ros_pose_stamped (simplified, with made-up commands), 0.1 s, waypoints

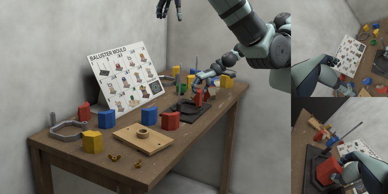R 497 66 96, 10 28 -95, 34 89 30, 24, tips 13 19 104, 19 56 105, 5 56 105, -8 36 47. L 455 277 449, 0 0 -100, -100 0 0, 81, tips 13 10 103, 18 -89 104, 3 -89 105, -11 -90 102. Base. Camera -493 1042 598, 77 -53 -36, -56 -83 0
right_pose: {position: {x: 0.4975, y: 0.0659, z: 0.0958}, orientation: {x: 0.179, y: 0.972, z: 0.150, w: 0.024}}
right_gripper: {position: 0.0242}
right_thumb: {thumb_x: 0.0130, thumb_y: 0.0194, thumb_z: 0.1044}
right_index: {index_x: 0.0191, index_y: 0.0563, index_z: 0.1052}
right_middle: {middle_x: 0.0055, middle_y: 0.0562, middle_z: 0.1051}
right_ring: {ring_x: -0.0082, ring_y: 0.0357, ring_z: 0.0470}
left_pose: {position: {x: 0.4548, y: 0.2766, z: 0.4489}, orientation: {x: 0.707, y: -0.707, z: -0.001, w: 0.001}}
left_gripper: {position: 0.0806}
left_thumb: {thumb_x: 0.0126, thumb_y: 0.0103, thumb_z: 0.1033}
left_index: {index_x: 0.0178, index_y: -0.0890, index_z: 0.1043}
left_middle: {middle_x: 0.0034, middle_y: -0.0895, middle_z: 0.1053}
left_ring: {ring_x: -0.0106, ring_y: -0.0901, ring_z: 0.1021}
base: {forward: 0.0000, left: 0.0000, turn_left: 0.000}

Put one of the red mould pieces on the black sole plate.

right_pose: {position: {x: 0.4997, y: 0.0671, z: 0.0862}, orientation: {x: 0.175, y: 0.969, z: 0.173, w: 0.026}}
right_gripper: {position: 0.0094}
right_thumb: {thumb_x: 0.0148, thumb_y: 0.0415, thumb_z: 0.0975}
right_index: {index_x: 0.0180, index_y: 0.0452, index_z: 0.1021}
right_middle: {middle_x: 0.0044, middle_y: 0.0453, middle_z: 0.1008}
right_ring: {ring_x: -0.0081, ring_y: 0.0349, ring_z: 0.0476}
left_pose: {position: {x: 0.4552, y: 0.2765, z: 0.4482}, orientation: {x: 0.707, y: -0.707, z: 0.000, w: 0.000}}
